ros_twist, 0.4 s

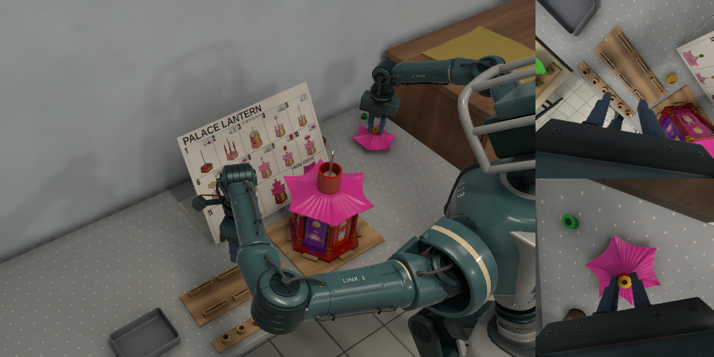R 594 -341 44, 0 0 -100, -93 -36 0, 22. L 441 362 173, 0 0 -100, 46 -89 -1, 47. Base. Camera -202 918 1175, 52 -52 -68, -69 -72 2

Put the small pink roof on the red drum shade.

right_twist: {linear: {x: -0.053, y: 0.092, z: 0.193}, angular: {x: 0.01, y: -0.01, z: -0.15}}
right_gripper: {position: 0.000}
left_twist: {linear: {x: 0.000, y: 0.000, z: 0.000}, angular: {x: 0.00, y: 0.00, z: 0.00}}
left_gripper: {position: 0.047}
cmd_vel: {linear: {x: 0.000, y: 0.000}, angular: {z: 0.000}}
